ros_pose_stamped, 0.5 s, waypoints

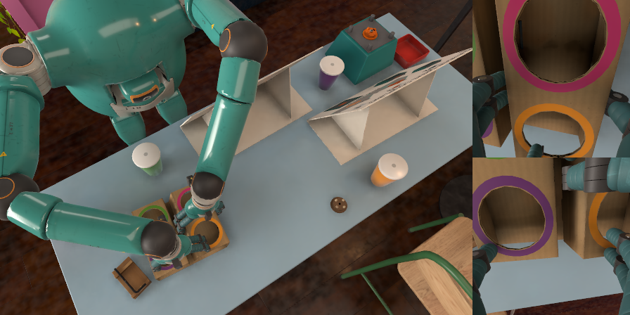R 601 -102 830, 1 4 -100, 6 100 4, 119, tips 0 -69 145, 12 67 147, -12 67 147. L 527 -21 805, -1 -22 -98, 6 97 -22, 93, tips 0 58 146, 12 -52 147, -12 -52 147. Base. Camera 786 -31 1706, -38 20 -90, 48 88 -1
right_pose: {position: {x: 0.6009, y: -0.1018, z: 0.8298}, orientation: {x: 0.032, y: 0.999, z: 0.019, w: 0.005}}
right_gripper: {position: 0.1187}
right_thumb: {thumb_x: 0.0000, thumb_y: -0.0688, thumb_z: 0.1451}
right_index: {index_x: 0.0115, index_y: 0.0668, index_z: 0.1471}
right_middle: {middle_x: -0.0115, middle_y: 0.0673, middle_z: 0.1465}
left_pose: {position: {x: 0.5275, y: -0.0207, z: 0.8053}, orientation: {x: -0.029, y: -0.993, z: 0.111, w: 0.003}}
left_gripper: {position: 0.0925}
left_thumb: {thumb_x: 0.0000, thumb_y: 0.0575, thumb_z: 0.1458}
left_index: {index_x: 0.0115, index_y: -0.0524, index_z: 0.1474}
left_middle: {middle_x: -0.0115, middle_y: -0.0518, middle_z: 0.1469}
base: {forward: 0.0000, left: 0.0000, turn_left: 0.000}

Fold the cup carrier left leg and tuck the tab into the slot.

right_pose: {position: {x: 0.5998, y: -0.1029, z: 0.8225}, orientation: {x: 0.034, y: 0.999, z: 0.028, w: 0.001}}
right_gripper: {position: 0.1164}
right_thumb: {thumb_x: 0.0000, thumb_y: -0.0677, thumb_z: 0.1465}
right_middle: {middle_x: -0.0115, middle_y: 0.0672, middle_z: 0.1462}
left_pose: {position: {x: 0.5287, y: -0.0223, z: 0.8033}, orientation: {x: -0.029, y: -0.995, z: 0.099, w: 0.006}}
left_gripper: {position: 0.0741}
left_thumb: {thumb_x: 0.0000, thumb_y: 0.0471, thumb_z: 0.1458}
left_index: {index_x: 0.0115, index_y: -0.0474, index_z: 0.1471}
left_middle: {middle_x: -0.0115, middle_y: -0.0468, middle_z: 0.1473}
base: {forward: -0.0001, left: 0.0000, turn_left: 0.000}
